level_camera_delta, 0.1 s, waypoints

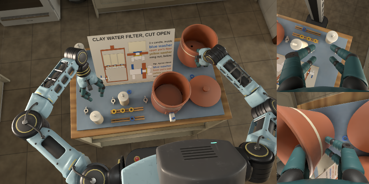R 320 980 522, -2 91 42, 5 42 -91, 3, tips 19 -7 129, 19 12 130, -19 12 130, -19 -6 130. L -206 918 300, 18 89 -41, -92 0 -40, 36, tips 18 26 131, 19 -27 131, -19 -26 131, -19 26 131. Base. Camera 1941, 0 95 32, 100 0 0

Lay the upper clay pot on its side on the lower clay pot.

R499480499504500500497t500519489i500468479m500468480r500529480 L499499498500500500500i500500500m500500500r500501500 B500500500
